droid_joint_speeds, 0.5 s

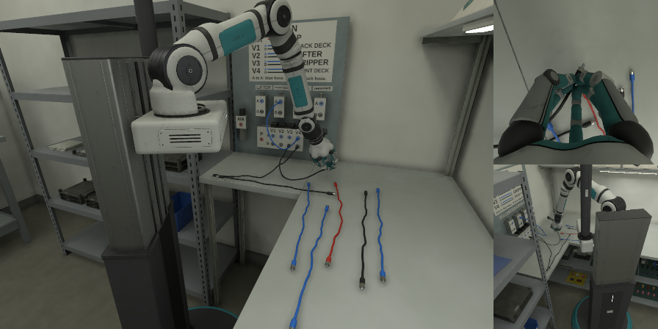R joints -39 61 94 57 -11 67, 598 391 71, 49 20 -85, 10 -98 -17, 7, tips 0 -12 145, 10 -4 145, 6 8 145, -6 11 146, -11 -5 146. Torso joints 895. Base. Camera 224 -713 530, 1 93 -37, 100 -2 -2

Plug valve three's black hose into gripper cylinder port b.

[0.00, -0.08, 0.07, 0.05, 0.00, -0.05, 1.00, 0.000, -0.003, -0.001, 0.002, -0.002, 0.001, 0.001, 0.003, 0.001, 0.000, 0.000, 0.000, -0.003, -0.002, -0.001, 0.000, 0.000, 0.000, 0.000]
